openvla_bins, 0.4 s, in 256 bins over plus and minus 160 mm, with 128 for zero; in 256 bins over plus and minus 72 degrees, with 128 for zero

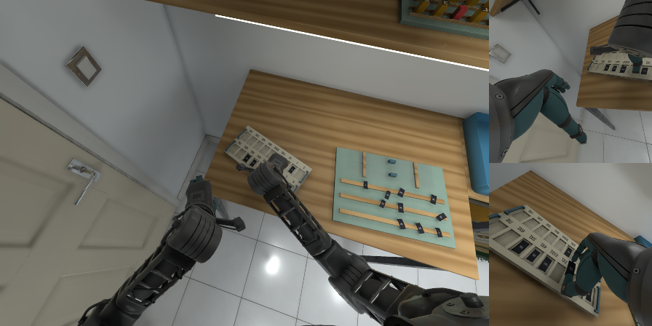R 100 31 757, 0 39 92, 57 -76 32, 19, tips 17 23 107, 17 69 108, 7 44 63, -10 42 56. L -101 113 580, 0 40 92, 27 88 -38, 96, tips 15 12 123, 21 -106 124, 4 -106 125, -13 -107 122. Base. Head -15 66. Camera 756, 0 -40 -92

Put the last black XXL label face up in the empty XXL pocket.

121 130 140 128 130 133 10 128 128 128 128 128 128 128 128 128 128 128 128 128 128 128 128 128 128 255 128 128 128 128 128 128 128 128 128 128 128 128 128 128 128 128 128
